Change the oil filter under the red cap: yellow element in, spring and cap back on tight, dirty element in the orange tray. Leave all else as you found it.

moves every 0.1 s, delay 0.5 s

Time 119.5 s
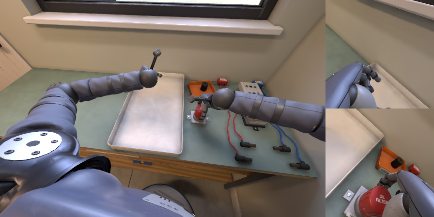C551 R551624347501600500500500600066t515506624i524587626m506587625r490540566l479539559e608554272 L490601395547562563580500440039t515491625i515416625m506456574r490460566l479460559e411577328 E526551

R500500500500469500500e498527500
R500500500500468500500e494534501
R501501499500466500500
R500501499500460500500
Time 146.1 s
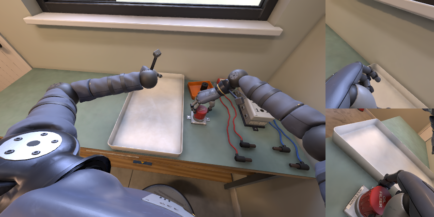C551 R551626347501600500400501510050t515514624i524580625m506580625r490540563l479539557e598568277 L490602395547562563580500440039t515491625i515416625m506456574r490460566l479460559e411578327 E526551

R501500499500531500500r500501497l500500498e504485497
R500500499500532500500
R500500500500533500500
R500500500500536500500r499501499l500501499
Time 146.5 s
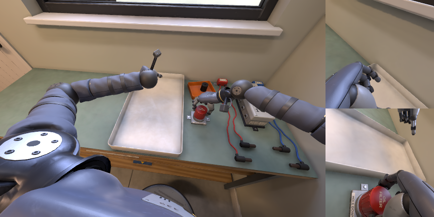C551 R551626347500600500424500565050t515514624i524579626m506579625r490540561l479540555e611561268 L490602395547562563580500440039t515491625i515416625m506456574r490460566l479460559e411578327 E526551

R500500500501542500500
R500500500501548500500
R500500500500552500500t503533492r500501499l500501499
R500500500500553500500e466511525
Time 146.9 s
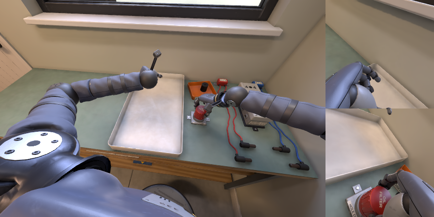C551 R551626347500600500462501592050t515514624i524579626m506579625r490541558l479540553e612555267 L490602395547562563580500440039t515491625i515416625m506456574r490460566l479460559e411578327 E526551

R501500500500553500500
R501500500500553500500e460511523
R500500500500552500500
R500500500500552500500
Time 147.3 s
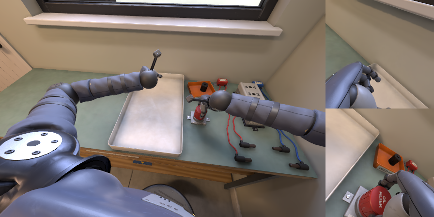C551 R551626347500600500526500596050t515514624i524579626m506579625r490541557l478541552e607559272 L490602395547562563580500440039t515491625i515416625m506456574r490460566l479460559e411578327 E526551

R500499500500553500500e456511515
R500500500500551500500
R500500500500544499500e463497510
R500499500500534500500e471487510
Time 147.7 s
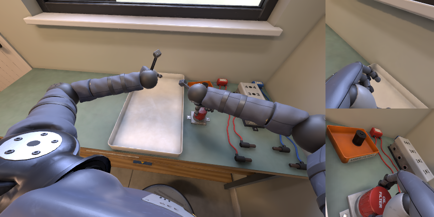C551 R551626347499600500588500548050t514513624i524578626m506578625r490542556l478542551e592564282 L490602395547562563580500440039t515491625i515416625m506456574r490460566l479460559e411578328 E526551

R500499500500519500500
hold
hold
Rt503526495i499487498m500486497r500501500
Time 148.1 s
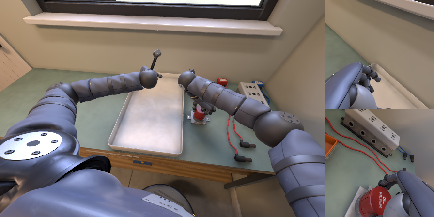C551 R551626347500600501596500473050t514514624i524578626m506578625r490542556l478542551e574569288 L490602395547562563580500440039t515491625i515416625m506456574r490460566l479460559e411578327 E526551

R500498500500499500500t501509499i500495499m500495499
R500497500500495500500t500499500i500501500m500501500r500499500
R500497500500490500500t500498500i500502500m500502500r500499500
R500497500500480500500t499497500i500503500m500503500
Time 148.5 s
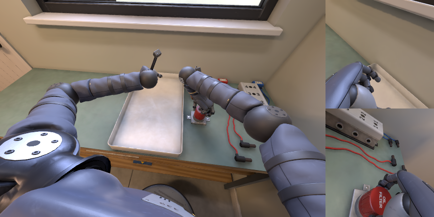C551 R551626347500600500587500451050t514514624i524578626m506578625r490542556l478542551e566566291 L490602395547562563580500440039t515491625i515416625m506456574r490460566l479460559e411578327 E526551

R500499500500470500500t500496500i500504500m500504500e525492495
R500501500500459500500t500493500i500508500m500508500r500500503l500498504
R501501500500450500500t501495500i499505500m500506500r500499504l500499503
R501501499500447500500t501498500m500503500r500499508l501498506
R500501499500447500500l500500503
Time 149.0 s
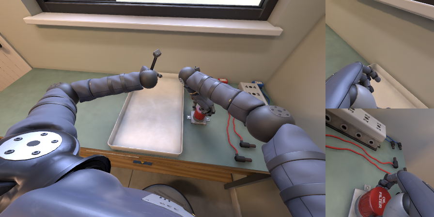C551 R551625347500600500591500458054t514511625i524581626m506581626r490542556l478542551e568566290 L490602395547562563580500440039t515491625i515416625m506456574r490460566l479460559e411578327 E526551

R500501499500446500500t500501500l500500503
R500500499500446500500r500500502l500500502
R500500500500447500500
R500500500500448500500r500500501e533490475
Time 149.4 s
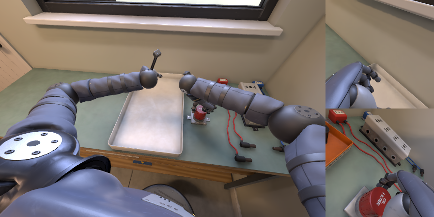C551 R551625347500600500599500517067t514506625i524588626m506588626r490541559l478541554e582562287 L490602395547562563580500440039t515491625i515416625m506456574r490460566l479460559e411578327 E526551

R500500500500451501500
R500500500499455501500l500499501
R500500500500460501500e510488491
R501500501500466501500
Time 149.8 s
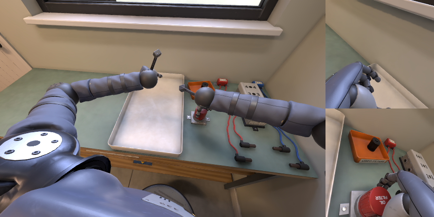C551 R551626347500600500555500584067t515506625i523588626m506588626r490541565l478540558e600558278 L490602395547562563580500440039t515491625i515416625m506456574r490460566l479460559e411578327 E526551

R501499502500470500500
R501499502500472500500l501500500
R501500501500471500500
R500500500500469500500e497534499
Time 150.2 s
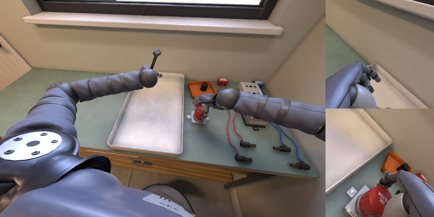C551 R551625347501600499483501599067t515506625i523588626m506588626r490541566l478540559e610554269 L490601395547562563580500440039t515491625i515416625m506456574r490460566l479460559e411577328 E526551

R499500500500468500500e491541502
R500501500500464500500e483537507
R500501500500456500500
R500500500500453500500
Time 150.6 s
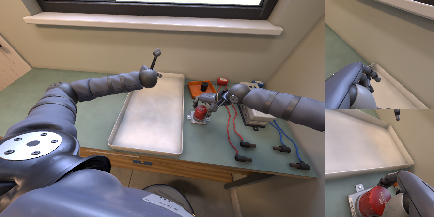C551 R551625347501600500440501580067t515506625i523588626m506588626r490541566l478539559e612552268 L490601395547562563580500440039t515491625i515416625m506456574r490460566l479460559e411578328 E526551

R499499500501459500500
R499500499500470500500
R500499499500485500500
R501499500
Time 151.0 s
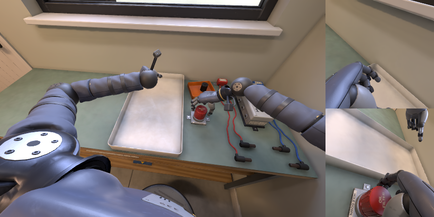C551 R551626347500600500409501541067t515506625i523588626m506588626r490541566l479539559e607568270 L490602395547562563580500440039t515491625i515416625m506456574r490460566l479460559e411578328 E526551

hold
R500500500500500499500
Rt500504500i500496500m500495500
hold
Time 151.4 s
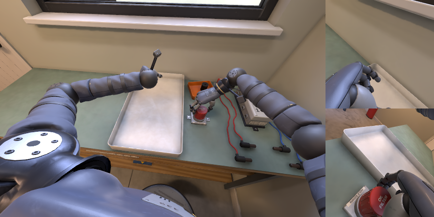C551 R551626347499600500401499483067t515506625i523588626m506588626r490541566l479539559e594570279 L490602395547562563580500440039t515491625i515416625m506456574r490460566l479460559e411578327 E526551

Rt500504500i500496500m500495500
Rt500504500i500496500m500494500
Rt500504500i500496500
Rt500504500i500496500m500494500
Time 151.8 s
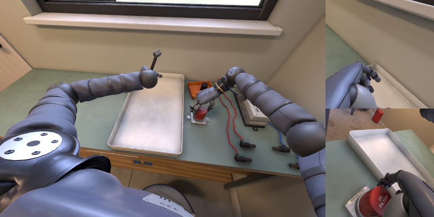C551 R551626347500600500402500480067t515506625i523588626m506588626r490541566l479539559e592570281 L490602395547562563580500440039t515491625i515416625m506456574r490460566l479460559e411578328 E526551

Rt500499500i500495500m500499499
Rt500502500i500499500m500498499
Rt501515498i500494499m500492498r500500499l500500499
Rt502529495i499488498m500486497r500500497l500500497
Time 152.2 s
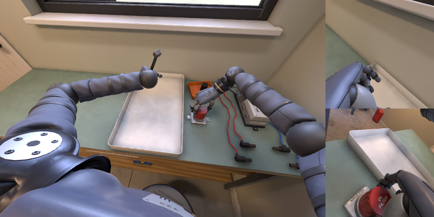C551 R551626347500600500402500480057t515510625i523583626m506582626r490541566l479539559e592570281 L490602395547562563580500440039t515491625i515416625m506456574r490460566l479460559e411578328 E526551

R501500500500505500500t502534492i499484497m500483495l501500497
R501500500500517500500r500500497
R501500500500530500500t502534492i498483497m499481495r500500497l501501498e530501480
R501500500500541500500l500500498
R501500500501546500500r500500497l500500498
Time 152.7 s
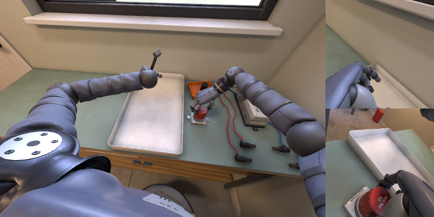C551 R551626347500600500402500480052t515513624i524579625m506580625r490541565l479539559e592570281 L490602395547562563580500440039t515491625i515416625m506456574r490460566l479460559e411578327 E526551

R501500500501543500500r500500497l500500498e528489478
R501500500500538500500
R501500500500536501500r500501497l500501498
R501500500501535501500e508491494
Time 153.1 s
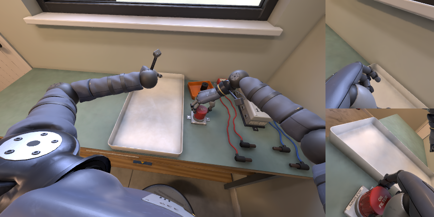C551 R551626347501600500401501512050t515514624i524579625m506579625r490541561l479540555e599571276 L490602395547562563580500440039t515491625i515416625m506456574r490460566l479460559e411578328 E526551

R501500500500535500500
R501501500500536500500
R501501500500539500500r499501499l500501499
R501500500500543500500
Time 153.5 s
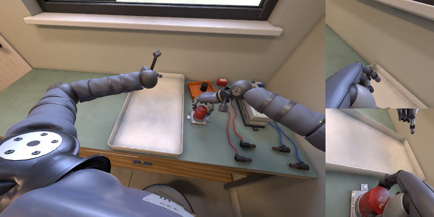C551 R551626347501600500427501568050t515514624i523579625m506579625r490540559l479540553e611567267 L490602395547562563580500440039t515491625i515416625m506456574r490460566l479460559e411578327 E526551

R501500500500539500500
R501500500501529500500
R501500500500521500500
R501500500500518500500
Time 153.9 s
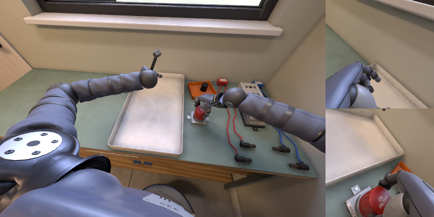C551 R551626347500600500472500596050t515514624i523579625m506579625r491541557l479540552e613564265 L490602395547562563580500440039t515491625i515416625m506456574r490460566l479460559e411578327 E526551

R501500500500518500500
R500500500500518500500
R500500500500518500500e487501510
R501500499500518500500
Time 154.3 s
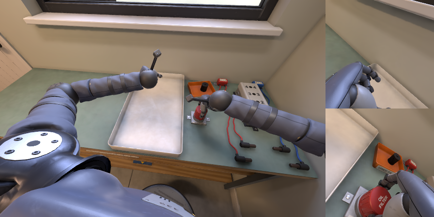C551 R551626347500600500522500597050t515514625i523579625m506579625r490542556l478541551e608568269 L490602395547562563580500440039t515491625i515416625m506456574r490460566l479460559e411578327 E526551

R501500499500518499500
R500500499500518499500
R500500500500518500500
R500500500500517500500
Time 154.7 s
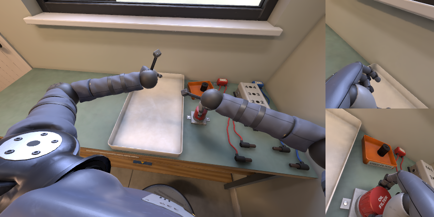C551 R551626347500600500548500588050t515514625i523579625m506579625r490542556l478541551e603571273 L490602395547562563580500440039t515491625i515416625m506456574r490460566l479460559e411578327 E526551

R500500500500526500500e479503511
R500500500500541500500e467502516
R500500499500545500500e464492519
R500500499500539499500e469484517
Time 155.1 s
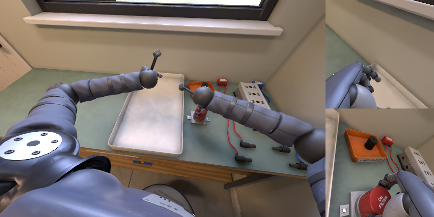C551 R551626347500600500570500571050t515514625i523579625m506579625r490542556l478541551e597572277 L490602395547562563580500440039t515491625i515416625m506456574r490460566l479460559e411578327 E526551

R500500499500531499500
R500500499500525500500e480493508
R500500499500521500500
R500500499500518500500t506534491r500501500
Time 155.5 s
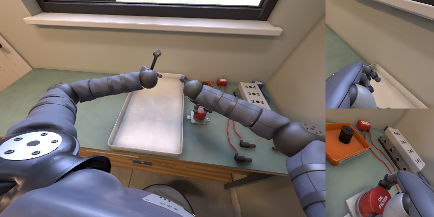C551 R551626347499600500595501530050t515514625i523579625m506579625r490542556l478541551e586574282 L490602395547562563580500440039t515491625i515416625m506456574r490460566l479460559e411578328 E526551

R500500498500514500500e489499503
R500500498500509500500
R500500498500506500500t509534491
R500500499500505501500
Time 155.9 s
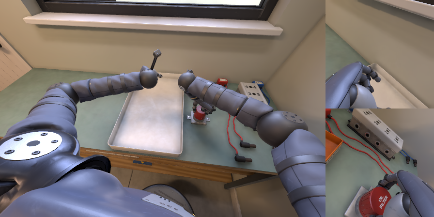C551 R551626347500600500599500486050t512514624i524578625m506579626r490542556l478541551e575569288 L490602395547562563580500440039t515491625i515416625m506456574r490460566l479460559e411578327 E526551

R500500499500505501500
R500500499500505500500t510534492e497498500
R500500499500505500500e497495501
R500500499500505500500
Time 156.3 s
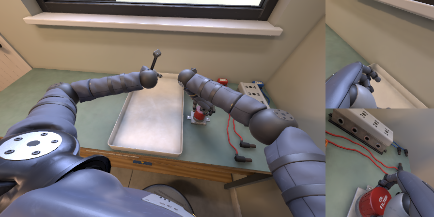C551 R551626347501600500595500468050t511514624i525578625m506579626r490543556l478541551e570568289 L490602395547562563580500440039t515491625i515416625m506456574r490460566l479460559e411578327 E526551

R500500499500505500500t512534492i496483497
R500500499500505500500
R500500499501505501500t514534491
R500500499501505501500e498498502
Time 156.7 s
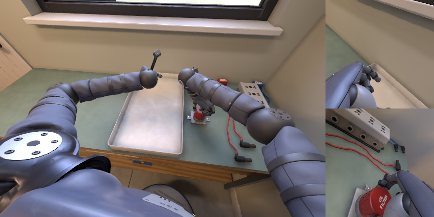C551 R551626347500600500592500462050t511514624i525578625m506579626r490543556l478541551e568568290 L490602395547562563580500440039t515491625i515416625m506456574r490460566l479460559e411578327 E526551

R500500499500504500500
Rt515535491
R500500499500500500500
Rt516535491
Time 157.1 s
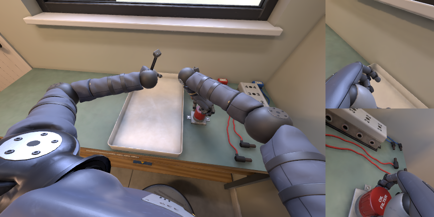C551 R551626347501600500590500456049t510514624i525578625m506579626r490543556l478541551e567567290 L490602395547562563580500440039t515491625i515416625m506456574r490460566l479460559e411578327 E526551

hold
hold
R500500500t516535491
Rt512527495i496486498m500486497
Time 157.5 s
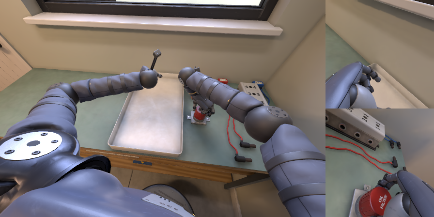C551 R551626347501600500589499454049t511514624i525578625m506579626r490543556l478541551e566567290 L490602395547562563580500440039t515491625i515416625m506456574r490460566l479460559e411578327 E526551

Rt504509499i498495499m500495499
Rt499499500i500501500m500501500
Rt499498500i500502500m500502500
Rt500497500i500503500m500503500
Rt500497500i500504500m500504500
Rt501490500i499512500m500511500r500499502l500500503
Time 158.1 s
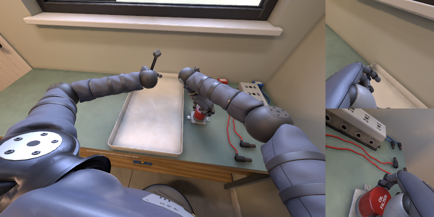C551 R551626347501600500590500456050t514514624i525578625m506579626r490543556l478541551e567567290 L490602395547562563580500440039t515491625i515416625m506456574r490460566l479460559e411578328 E526551

Rt502488500i499513500m500512500r500498506l500499503
Rt502491500r500499504l501498506
Ri499503500l500499504
R500498500t501500500r500500502l500500503
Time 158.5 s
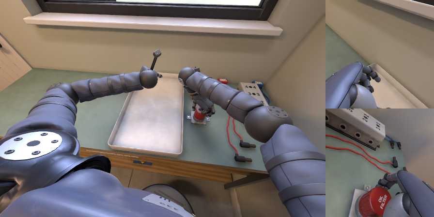C551 R551626347501600500589500454056t512510624i525581625m506581626r490543556l478541551e566567290 L490602395547562563580500440039t515491625i515416625m506456574r490460566l479460559e411578327 E526551

R500489500l500500502e503488501
R501479500r500500502e506479501
R502469499501500500500r500500502e508471502
R505463500502499500500r500500502l501500501e511467501
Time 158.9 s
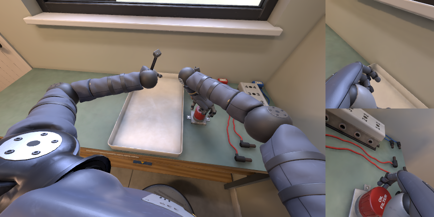C551 R551626347500600500589500454080t514499624i524594625m506593626r490541561l478540556e566567290 L490602395547562563580500440039t515491625i515416625m506456574r490460566l479460559e411578327 E526551

R516465501506496499500r500500502e525470496
R527472502511494497500e536473490
R534479503514493497500r500499501l500500501e540473486
R535486502515492497500r500499501e540478483
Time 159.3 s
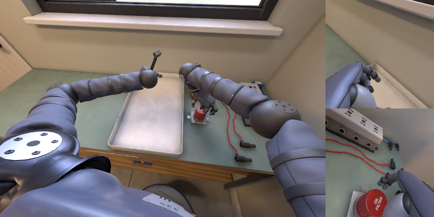C551 R551620347500600501589500454079t515499624i524594626m506594626r490541563l478540558e567562291 L490602395547562563580500440039t515491625i515416625m506456574r490460566l479460559e411578327 E526551

R535488502515492497500e539482480
R535489502515492497500
R535489503515492497500
R535489503515492497500
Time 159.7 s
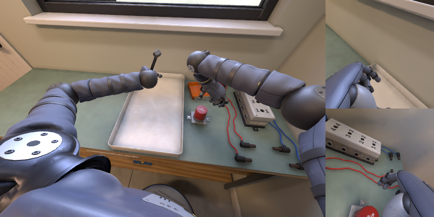C551 R559606348503599513592502460079t515499624i524594626m506594626r490541565l479540559e578549289 L490602395547562563580500440039t515491625i515416625m506456574r490460566l479460559e411578327 E526551

R536490503515492496500
R536490503515493496500
R535489503515493497500
R535489503515492497500
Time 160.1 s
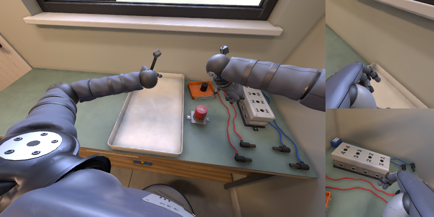C551 R575600350504593536596506473079t515499624i524594626m506594626r490540566l479539560e595540280 L490602395547562563580500440039t515491625i515416625m506456574r490460566l479460559e411578327 E526551

R534490503515492497500
R533491503515492497500e526517468
R531492503513493497500e522523471
R526493502511495497500e516521476
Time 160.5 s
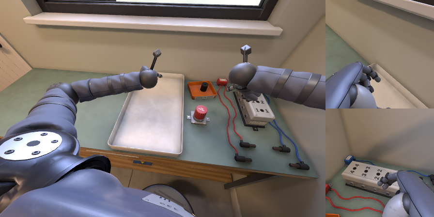C551 R591595353504582557599505486079t515499624i524594626m506594626r490540566l479539560e609539269 L490602395547562563580500440039t515491625i515416625m506456574r490460566l479460559e411578328 E526551

R514496501507497498500e508513487
R504499500
hold
R499500500
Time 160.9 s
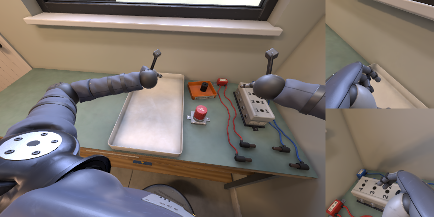C551 R605591355499568574600502499079t515499624i524594626m506594626r490540566l479539560e621543256 L490602395547562563580500440039t515491625i515416625m506456574r490460566l479460559e411578328 E526551

hold
hold
hold
hold
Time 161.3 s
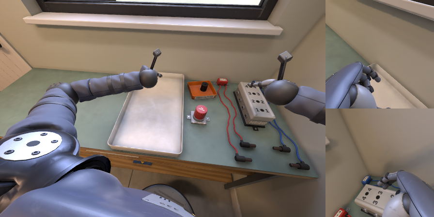C551 R611588355497561579600500503079t515499624i524594626m506594626r490540566l479539560e626548249 L490601395547562563580500440039t515491625i515416625m506456574r490460566l479460559e411578328 E526551

hold
hold
hold
hold
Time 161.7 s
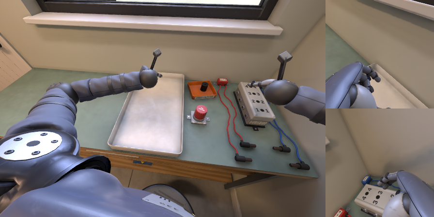C551 R611588355498561579600500503079t515499624i524594626m506594626r490540566l479539560e626548249 L490601395547562563580500440039t515491625i515416625m506456574r490460566l479460559e411578328 E526551

hold
hold
hold
hold
